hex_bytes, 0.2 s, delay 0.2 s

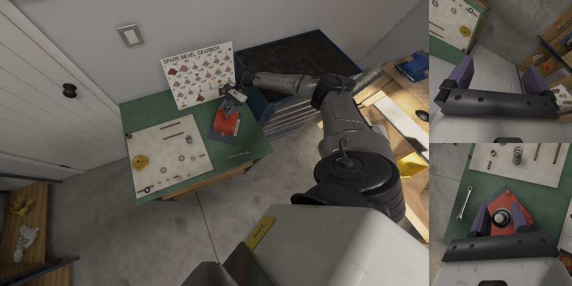R 66 619 439, -52 68 -52, -71 -1 71, 40. L -510 195 -105, 0 100 0, -71 0 -71, 94. Base. Head -45 68. Camera 1628, 0 93 37, 100 0 0

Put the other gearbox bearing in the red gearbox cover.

72B7FC8C5800800800ADE800800800800800800000800800800800800
